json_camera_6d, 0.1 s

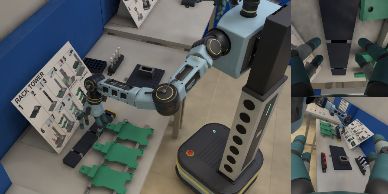R 312 -437 1562, -62 61 -50, -73 -68 8, 112, tips 19 -66 131, 19 66 131, -19 66 131, -19 -66 131. L -228 133 1382, -13 86 50, 88 33 -34, 63, tips 19 40 131, 19 -40 131, -19 -40 131, -19 40 131. Base. Camera 1117, 0 -71 -70
{"right": {"position": [0.312, -0.437, 1.562], "rotation": [0.290, -0.410, -0.865, -0.731, -0.679, 0.077], "gripper": 0.112, "thumb": [0.019, -0.066, 0.131], "index": [0.019, 0.066, 0.131], "middle": [-0.019, 0.066, 0.131], "ring": [-0.019, -0.066, 0.131]}, "left": {"position": [-0.228, 0.133, 1.382], "rotation": [0.453, -0.396, 0.799, 0.882, 0.330, -0.336], "gripper": 0.063, "thumb": [0.019, 0.040, 0.131], "index": [0.019, -0.040, 0.131], "middle": [-0.019, -0.040, 0.131], "ring": [-0.019, 0.040, 0.131]}, "base": [0.000, 0.000, 0.000]}

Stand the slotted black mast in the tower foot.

{"right": {"position": [0.311, -0.437, 1.562], "rotation": [0.291, -0.410, -0.864, -0.730, -0.679, 0.076], "gripper": 0.112, "thumb": [0.019, -0.066, 0.131], "index": [0.019, 0.066, 0.131], "middle": [-0.019, 0.066, 0.131], "ring": [-0.019, -0.066, 0.131]}, "left": {"position": [-0.230, 0.154, 1.400], "rotation": [0.453, -0.395, 0.799, 0.882, 0.333, -0.335], "gripper": 0.063, "thumb": [0.019, 0.040, 0.131], "index": [0.019, -0.040, 0.131], "middle": [-0.019, -0.040, 0.131], "ring": [-0.019, 0.040, 0.131]}, "base": [0.000, 0.000, 0.000]}
